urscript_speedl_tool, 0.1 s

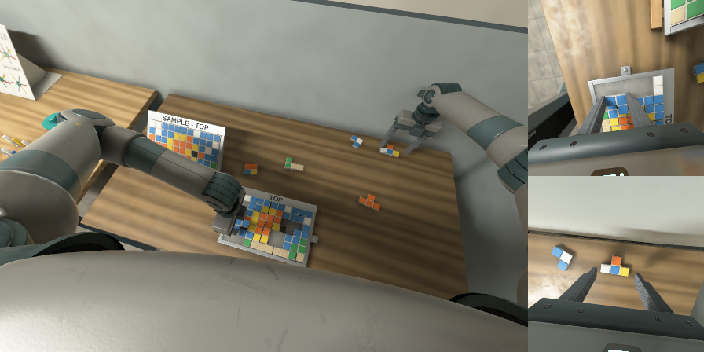R 522 724 516, -1 100 -1, 95 1 -32, 88. L -93 714 204, 0 100 0, 28 0 96, 48. Base. Head 9 62. Camera 770, 0 88 47, 100 0 0

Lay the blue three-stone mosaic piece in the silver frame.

speedl(in_tool([0.000, 0.000, 0.000, 0.00, 0.00, 0.00]), a=5) # right
rq_move(81) # right
speedl(in_tool([0.000, 0.000, 0.000, 0.00, 0.00, 0.00]), a=5) # left
rq_move(180) # left
set_base([0.000, 0.000, 0.00])
set_head([0.00, 0.00])
